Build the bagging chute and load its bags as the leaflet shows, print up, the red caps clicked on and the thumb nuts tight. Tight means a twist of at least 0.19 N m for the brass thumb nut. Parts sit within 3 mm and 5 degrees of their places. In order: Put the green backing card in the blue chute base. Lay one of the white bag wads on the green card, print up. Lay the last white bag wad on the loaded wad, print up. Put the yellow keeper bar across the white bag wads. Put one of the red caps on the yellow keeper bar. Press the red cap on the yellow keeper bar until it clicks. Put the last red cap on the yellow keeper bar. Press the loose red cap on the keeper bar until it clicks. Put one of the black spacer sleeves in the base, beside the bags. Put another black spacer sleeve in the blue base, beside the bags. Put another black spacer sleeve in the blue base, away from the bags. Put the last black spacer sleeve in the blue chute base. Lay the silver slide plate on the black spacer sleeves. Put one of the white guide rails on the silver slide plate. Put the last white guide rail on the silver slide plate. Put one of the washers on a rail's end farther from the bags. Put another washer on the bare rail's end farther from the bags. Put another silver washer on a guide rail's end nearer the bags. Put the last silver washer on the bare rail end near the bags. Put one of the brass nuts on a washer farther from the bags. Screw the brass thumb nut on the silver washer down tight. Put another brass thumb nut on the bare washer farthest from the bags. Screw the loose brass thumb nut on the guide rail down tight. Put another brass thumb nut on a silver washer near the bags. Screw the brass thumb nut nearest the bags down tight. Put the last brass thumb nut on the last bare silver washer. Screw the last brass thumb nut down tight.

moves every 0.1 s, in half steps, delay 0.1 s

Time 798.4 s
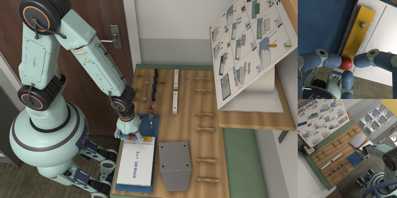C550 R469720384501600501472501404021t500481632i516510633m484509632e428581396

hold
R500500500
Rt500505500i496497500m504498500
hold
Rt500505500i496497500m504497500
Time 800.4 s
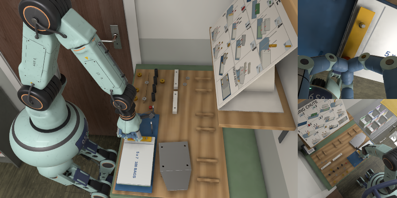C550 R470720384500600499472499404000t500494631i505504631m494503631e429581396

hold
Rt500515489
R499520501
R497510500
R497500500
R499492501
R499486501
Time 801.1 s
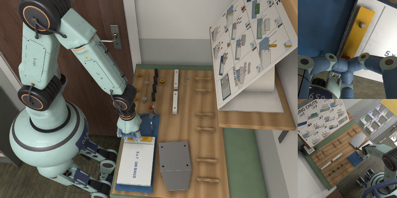C550 R469720384500600499472499404000t500494632i505503632m494503632e428581396

R500488500
hold
hold
hold
R500478503500498500500
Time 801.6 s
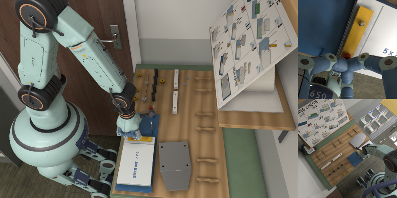C550 R469718384500600499472499404000t500494632i505503632m494503632e427580397

R504456510500496500500t500509492i486492486m514492487
R514444537500488500500t500496498i500501496m500501496
R525442565501480501500t500487501i511507500m490507500
R536458591501472501500t500487502i512508501m489508502
R543482606500466500500t500491502m491506503
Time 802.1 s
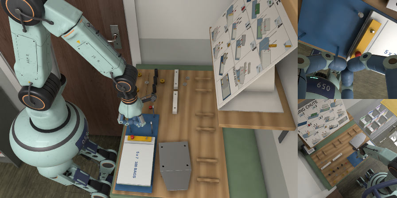C550 R475705397500600499487499401014t500484632i512508631m488508631e418576402

R544498613500462500500i504503501
R543508612501462501500
R540534604503466500500
R536560591503470500500i500499500
R526582564503480500500t500501500m500499500
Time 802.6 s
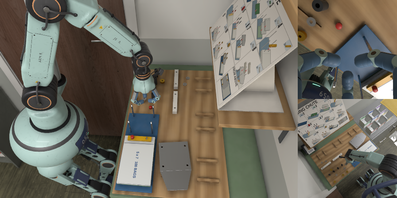C550 R486711425500600498520499402023t500480633i516510633m483510633e431582410

R514594537503490500500
R506578514501496499500
R500554503
R499526499
hold
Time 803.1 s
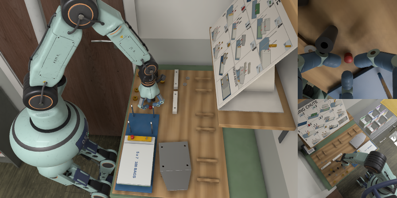C550 R488728430500600499525499403022t500481633i516510632m483509633e445591416

hold
hold
R500502500
R500508500
R500512500
R500512500
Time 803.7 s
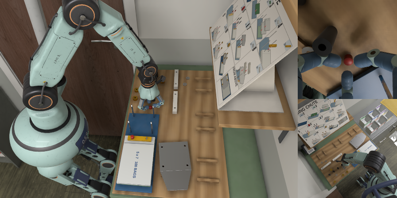C550 R488729430500600499524499403022t500481633i516510632m483509633e446592416

R500510500
R500510500
R500512500
R500510500
hold
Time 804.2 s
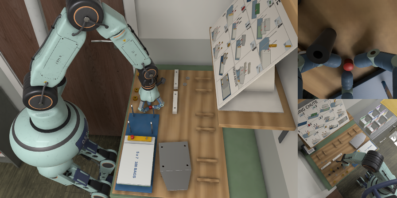C550 R488732430500600499524499403022t500481633i516510632m483509633e448594416

hold
Rt500505500i496498500m504498500
Rm505498500
Ri496497500m505498500
Rt500504500i496497500m505497500
Rt500504500i500499500m500499500
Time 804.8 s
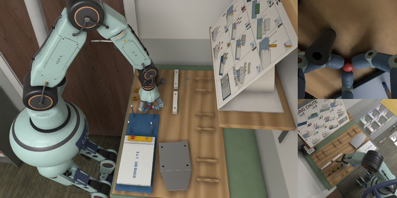C550 R488732430500600499524499403013t500486633i513508633m488507633e448594416

Rt500500499i498499498m502499498
Rt500502497i495498496m505497496
Rt500504496i492496494m508496494
hold
R500498500i493496496
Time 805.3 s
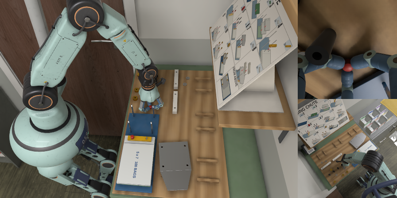C550 R488732430500600499524499403011t500487632i512507632m489506632e448594416

R500494500
R500492500m506497496
R500492500
hold
hold
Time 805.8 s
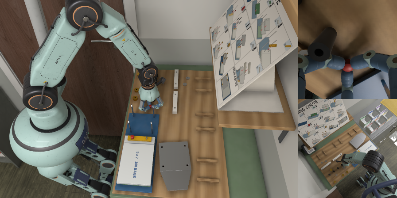C550 R488731430500600499524499403010t500487632i512507632m489506632e447593416

hold
R500476500
R500450500
R499422493
R499402479
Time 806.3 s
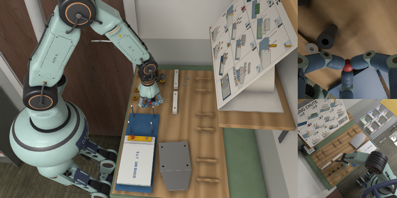C550 R488721430500600499524499403010t500487632i512507632m489506632e440587414

R495404446
R494424414
R492456390500500503500
R491488380
R493506373
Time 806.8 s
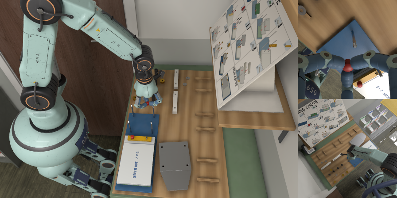C550 R486704406499600500524500403010t500487632i512507632m489506632e425579404

R492518375
R492546398496500501500
R495570426
R499568459
R499552484
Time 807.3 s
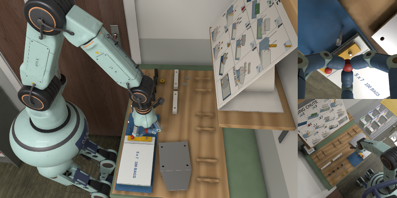C550 R484716383498600499525500403010t500487632i512507632m489506632e434584396

R497526497
hold
R500502500
hold
hold
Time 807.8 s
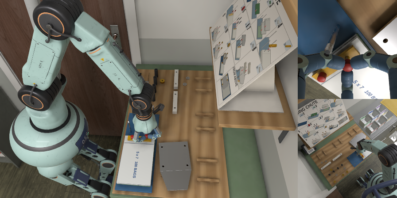C550 R484720382499600499525499403010t500487632i512507632m489506632e437585395

hold
R500502500
R500506500
R500510500
R500512500
R500512500
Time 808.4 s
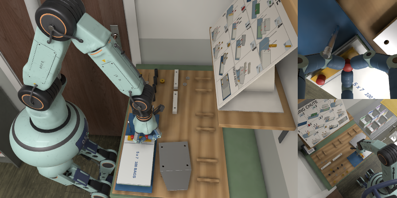C550 R484722382498600499525499403010t500487632i512507632m489506632e438586395

R500510500
R500506500
hold
R500500500
hold
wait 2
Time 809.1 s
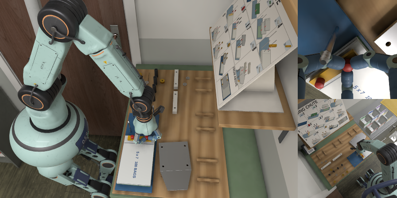C550 R484723382499600499525499403010t500487632i512507632m489506632e439587395

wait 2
Rt500502499i497498498m503499499
Rt500501500i499500500m501500500
Rt500498500i502501500m498501500
Rt500496500i504502500m496502500
Rt500496500
Rt500497500m498501500
Rt500498500m498501500
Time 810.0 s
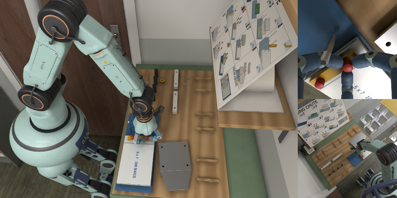C550 R484723382499600499525499403019t500483632i515509632m485508632e439587395

hold
R500494500
R500486500t500499501i500501501
R500482500
R500482500501500499500
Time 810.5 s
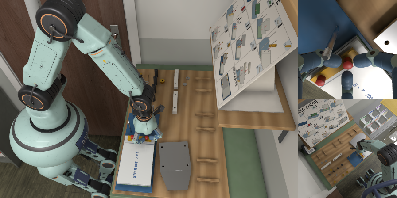C550 R484720382499600499525499403022t500481633i516510633m484509632e437586395

R501486499
hold
R500498500
Rt500506500i496497500m504498501
hold
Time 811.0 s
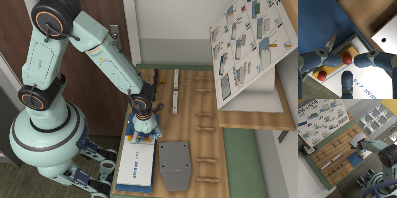C550 R484718382499600499525499403020t500482633i516509633m484509632e436585395

Ri495497499m504498500
Rt500505500i495497500m505497500
Rt500504500i495497500m505497500
Rt500505500i496497500m505497500
Rt500505500i495497500m505497500
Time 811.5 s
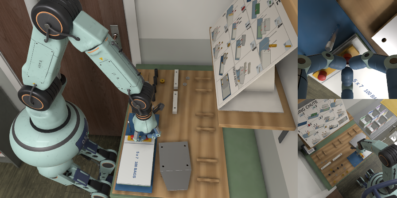C550 R484718382499600499525499403004t500490633i508505633m491505633e436585395

Rt500505500i495497500m505497500
Rt500503498i496498497m504498497
R500504500t500504497i495497496m505497496
R500510500t500504497i495497496m505497496
R500512500
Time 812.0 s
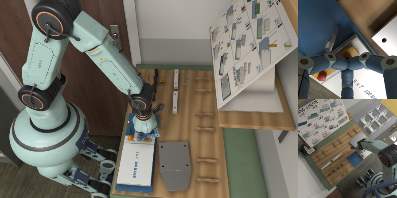C550 R484719382499600499525499403000t500493633i507504633m493504634e436585395

R500512500
R500516500t500510494i488493491m512493491
R500520500t500515489i481489483m519489483
R500522500t500518486i478487478m523487478
R500522500t500516488i479488480m522488480
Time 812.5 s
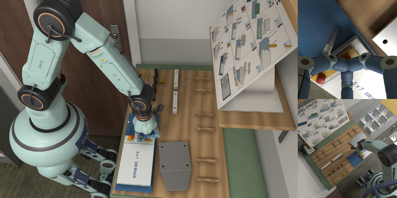C550 R484720382500600499525499403000t500495631i505504631m494504631e437586395

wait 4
R500512500
R500500500
R500492500
R500486500
R500488500
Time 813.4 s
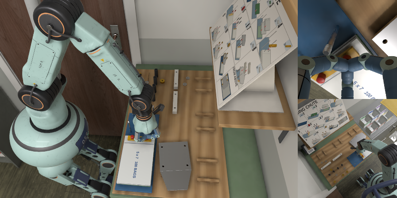C550 R484719382499600499525499403000t500495632i505504632m494503632e436585395

R500494500
hold
hold
R499478501t500515488m521488480
R500454508t500508492i487492487m514492487
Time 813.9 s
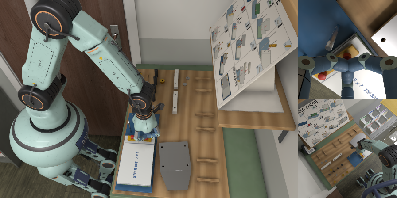C550 R484718382499600499525500403000t500495632i505504632m494503632e434584396

R504434535500498500500t500492499i503501496m498502496
R509430567501494501500t500482501i514508500m486509500
R513454596501492501500t500482502i515509501m485510501
R516486616500490500500m488507503
R517506626500490500500t500496500
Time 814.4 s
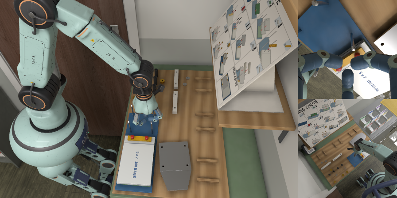C550 R486703399499600499529499404026t500478633i517510632m483511632e425579403

R516514627503490500500i502501501
R516516627503490500500
R516520622503490500500
R513540608503490500500t500501500i499499500m500499500
R511558585503492500500
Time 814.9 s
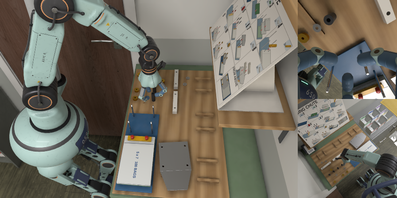C550 R491707432499600499538499408032t500476632i520512633m480512633e434584414

R507558550
R503548520
R500528506501500499500
hold
hold
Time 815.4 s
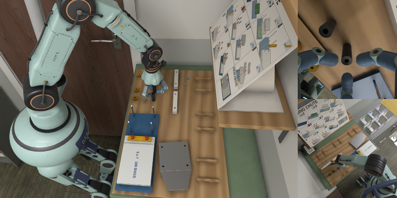C550 R492719442499600499540500409030t500477632i520511633m480511633e441589419

hold
R501502499
R500508500
R499512499
R499512499
